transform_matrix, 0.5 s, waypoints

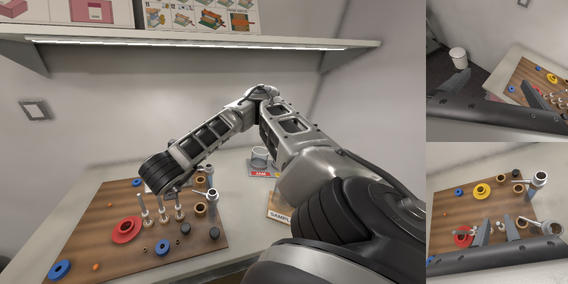R 412 -227 1040, 53 -36 -77, -56 -83 0, 30. L 450 247 1169, 82 -17 -54, -20 -98 1, 110. Base. Head -48 29. Camera 101 -67 1371, 59 -65 -48, -74 -67 0
right matrix: 0.633 -0.565 0.530 0.412 -0.435 -0.825 -0.360 -0.227 0.640 -0.003 -0.768 1.040; gripper: 0.030
left matrix: 0.532 -0.198 0.823 0.450 -0.098 -0.980 -0.172 0.247 0.841 0.011 -0.541 1.169; gripper: 0.110
base: 0.000 0.000 0.000
head: -0.834 0.500

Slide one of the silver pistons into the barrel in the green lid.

right matrix: 0.634 -0.564 0.529 0.411 -0.435 -0.826 -0.359 -0.226 0.639 -0.003 -0.769 1.010
